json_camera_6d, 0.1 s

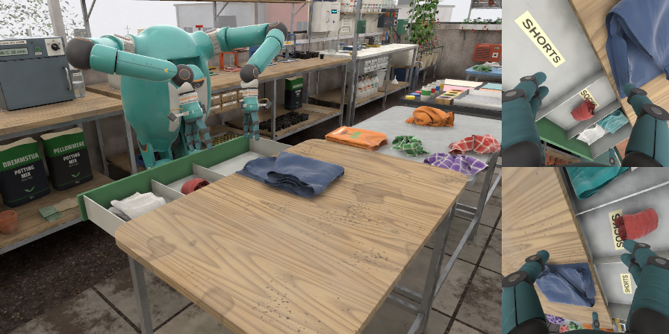R -164 -69 1192, 23 96 18, -51 -4 86, 110, tips 0 -64 145, 12 63 147, -12 63 147. L 7 -121 1386, 6 99 15, 24 13 -96, 114, tips 0 66 145, 12 -65 147, -12 -65 147. Base. Camera 1317, -1 -92 -39
{"right": {"position": [-0.164, -0.069, 1.192], "rotation": [-0.827, 0.292, -0.481, -0.512, -0.038, 0.858], "gripper": 0.110, "thumb": [0.000, -0.064, 0.145], "index": [0.012, 0.063, 0.147], "middle": [-0.012, 0.063, 0.147]}, "left": {"position": [0.007, -0.121, 1.386], "rotation": [0.969, -0.089, 0.230, 0.240, 0.130, -0.962], "gripper": 0.114, "thumb": [0.000, 0.066, 0.145], "index": [0.012, -0.065, 0.147], "middle": [-0.012, -0.065, 0.147]}, "base": [0.000, 0.000, 0.000]}

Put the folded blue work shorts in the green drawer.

{"right": {"position": [-0.126, -0.063, 1.208], "rotation": [-0.789, 0.324, -0.522, -0.552, -0.002, 0.834], "gripper": 0.115, "thumb": [0.000, -0.067, 0.145], "index": [0.012, 0.066, 0.147], "middle": [-0.012, 0.066, 0.147]}, "left": {"position": [0.028, -0.118, 1.379], "rotation": [0.925, -0.108, 0.365, 0.374, 0.083, -0.924], "gripper": 0.118, "thumb": [0.000, 0.068, 0.145], "index": [0.012, -0.067, 0.147], "middle": [-0.012, -0.067, 0.147]}, "base": [0.000, 0.000, 0.000]}
